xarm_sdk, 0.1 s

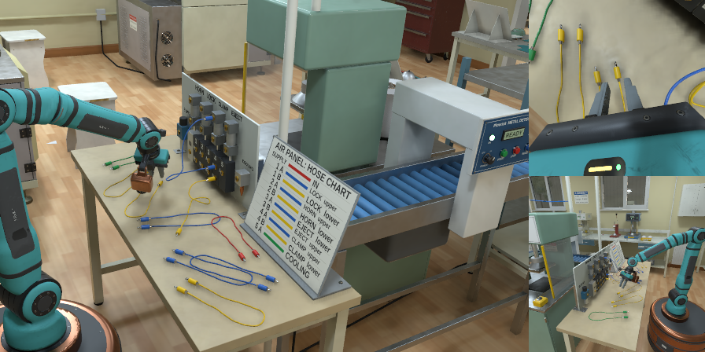R 608 96 65, 40 28 -87, 57 -82 0, 26. Camera -533 -1411 984, 68 59 -44, 68 -73 5
arm.set_servo_cartesian([607.9, 96.4, 64.6, -179.9, -29.1, 34.8])
arm.set_gripper_position(202)

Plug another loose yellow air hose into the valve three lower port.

arm.set_servo_cartesian([610.5, 97.7, 59.6, -179.9, -29.1, 34.9])
